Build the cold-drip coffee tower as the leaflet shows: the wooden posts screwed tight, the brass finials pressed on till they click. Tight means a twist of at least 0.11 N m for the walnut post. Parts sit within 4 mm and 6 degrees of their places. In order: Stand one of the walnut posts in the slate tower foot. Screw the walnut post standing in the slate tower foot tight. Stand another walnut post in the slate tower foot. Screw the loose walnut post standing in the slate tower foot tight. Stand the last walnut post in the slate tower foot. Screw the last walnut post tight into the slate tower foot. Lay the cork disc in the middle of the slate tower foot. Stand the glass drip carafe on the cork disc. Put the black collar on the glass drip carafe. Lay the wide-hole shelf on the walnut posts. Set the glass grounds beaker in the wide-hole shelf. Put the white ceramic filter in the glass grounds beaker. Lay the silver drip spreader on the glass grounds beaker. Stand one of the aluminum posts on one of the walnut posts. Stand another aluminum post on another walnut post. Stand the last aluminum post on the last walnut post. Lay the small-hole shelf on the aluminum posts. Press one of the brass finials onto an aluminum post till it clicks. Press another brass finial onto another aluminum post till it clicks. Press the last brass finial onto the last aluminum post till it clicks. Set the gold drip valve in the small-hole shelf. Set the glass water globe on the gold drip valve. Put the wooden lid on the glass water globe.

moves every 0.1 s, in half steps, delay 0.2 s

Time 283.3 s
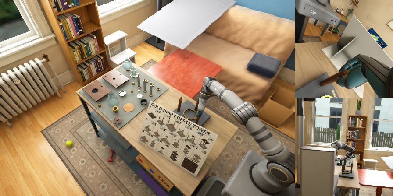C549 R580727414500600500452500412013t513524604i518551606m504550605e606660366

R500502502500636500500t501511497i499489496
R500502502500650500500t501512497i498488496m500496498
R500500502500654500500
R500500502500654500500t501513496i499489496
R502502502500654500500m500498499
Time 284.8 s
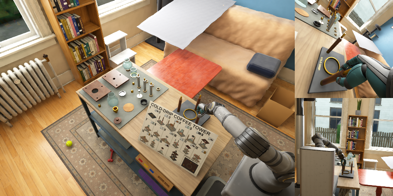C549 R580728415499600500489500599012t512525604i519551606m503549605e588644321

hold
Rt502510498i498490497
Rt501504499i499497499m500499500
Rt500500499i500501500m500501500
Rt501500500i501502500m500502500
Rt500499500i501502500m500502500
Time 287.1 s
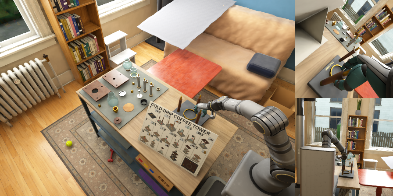C549 R579727415501600500418501557031t513517604i517561605m503561605e607634342

R504504498498366500500
R504506498498366500500
R504506498498368500500
R504506498498368500500
R504504498498368500500
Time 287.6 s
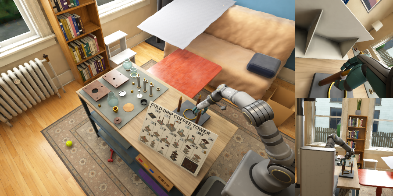C549 R579727415500600501405500470031t513517604i517561605m503561605e607647358

R504504498498390500500
R502502498498430498500
hold
hold
R500502500500498500500
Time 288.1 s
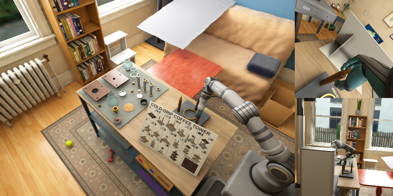C549 R580727415500600500450500413031t513517604i517561605m503561605e606660366

hold
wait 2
Rt500505500i500495500m500495500
hold
Ri500495500
Rt500503500i500495500m500495500
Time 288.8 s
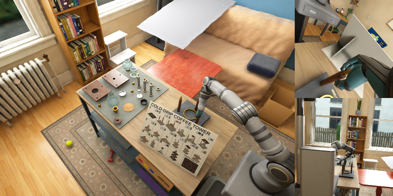C549 R580727415500600500452500412025t513521604i517558605m503558605e606660366

Rt500503500i500495500m500495500
Rt500503500i500495500m500495500
Rt500503500i500499500m500495500
Rt500499500m500495500
Rm500495500
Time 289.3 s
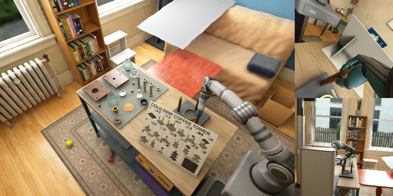C549 R580727415500600500452500412016t513524604i518553606m503551605e606660366

Rt500503499i500496499m500500499
Rt500509498i500493498m501499498
Rt501511498i500492498m501498499
Rt501509498m500497499
Rm500497499
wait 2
R502502500500524500500
R500502500500570500500
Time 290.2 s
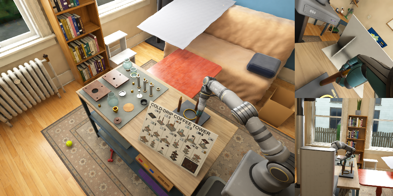C549 R580727415500600500452500412013t513525604i518552606m503549605e606660366

R500502500500614500500
R500502500500642500500
R500502502500652500500t502510497i499493497
R500502502500654500500t502512497i499492497
R502502502500654500500t502513496i499492497m500497499
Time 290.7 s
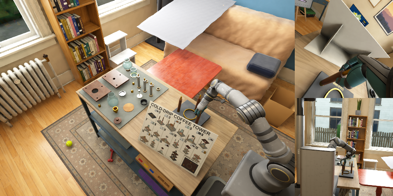C549 R579727415500600500407500463013t512524604i518551605m504549605e606647358

R502502500500654500500t502514496
R502502500500654500500m500498499
R502502500500654500500
R502504500500646500500e465482406
R502506498500634498500e413526395
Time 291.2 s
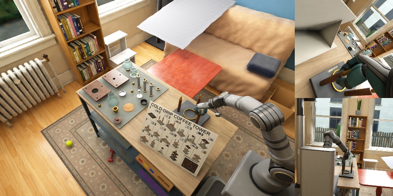C549 R580727415500600499422501563013t512524604i518551605m503548605e607633340

R500506500502620498500e364584377
R498500502504588498500t503512497i499490497
R496498504506552498500
hold
hold
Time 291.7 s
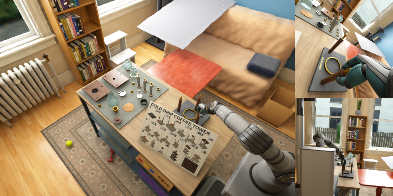C549 R580728415500600499487501599012t512526604i518553605m503549605e589643322

hold
hold
R498500502t503508498i500493498m500499500
Rt501502500i500498500m500499500
Rt500499500i500501500m500501500
Rt500499500i500502500m500502500
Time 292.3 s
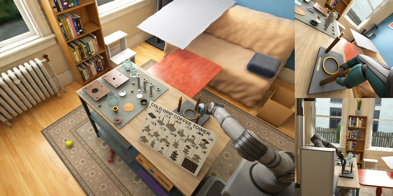C549 R580727415500600500490500599013t512525605i518553606m503548605e587645320

Rt500499500i500502500m500503500
Rt500498500i500503500m500503500
Rt500494500i500506500m500509500
Rt501493499i500506499m500509500
Rt501496499
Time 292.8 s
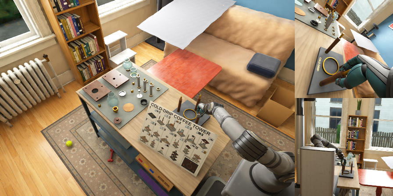C549 R580727415500600500489500599021t512521605i518556606m503553605e587645320

Rt501499500i500502500m500504500
hold
R500502502
R500502502500490500500
R502506500498460500500e560440547
R502508500498428500500e616406590
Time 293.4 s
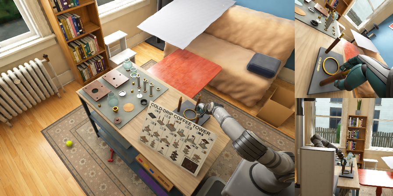C549 R580727415500600500488500599031t513517605i518561605m503561605e588645320

R502502502500400502500e633410605
R500494504502382502500
R498492504504372502500
R498496502502368502500
R500502500500366502500
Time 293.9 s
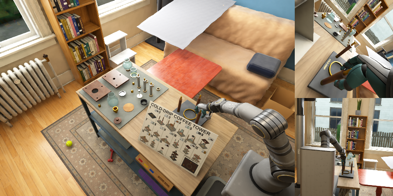C549 R580727415501600499432501574031t513517605i518561605m503561605e606632337

R502502500498366502500
R502504498498366502500
R504504498498366502500
R504506498498366500500
R504506498498368500500
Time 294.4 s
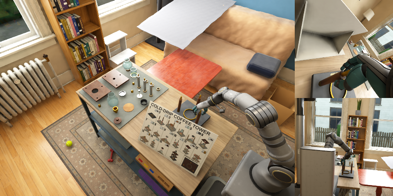C549 R579727415500600501400500492031t513517605i518561605m503561605e607641353

R504504498498368500500
R502504498498372500500
R502502498498402500500
R502504500498442500500
R502502500
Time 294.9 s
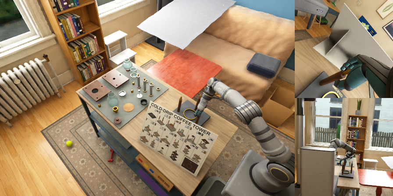C549 R579727415500600500443500418031t513517605i518561605m503561605e606657365

hold
hold
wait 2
Rt500506500i500495500m500496500
R500502498
Rt500506500i500494500m500496500
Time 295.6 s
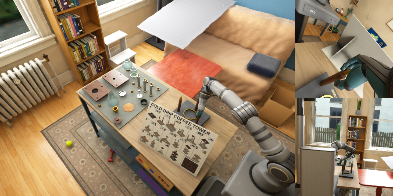C549 R580727415500600500452500412029t513518605i518560605m503561605e606660366

Rt500505500i500494500m500496500
Rt500504500i500494500m500496500
Rt500499500i500494500m500496501
Ri500499499m500496500
Ri500500499m500495500
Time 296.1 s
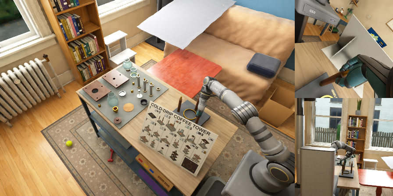C549 R580727414500600500452500412017t513523605i518552606m503554605e606659366

Rm500494500
Rm500495500
hold
Rt500506499i500498500m500499499
Rt500509498i500496499m501499498
hold
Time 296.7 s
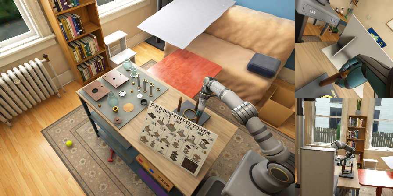C549 R580727414500600500452500412014t513524605i518552605m503549605e606659366

Rm500497498
Rt501509498i499495499m500496499
Ri499494498
Rt501510498m500496499
R500502500500516500500
R500502502500560500500
R500502502500604498500
R500502502500638500500
R500502502500650500500t501511497i500493498m501496498
R500502502500654500500t501513496i500492497
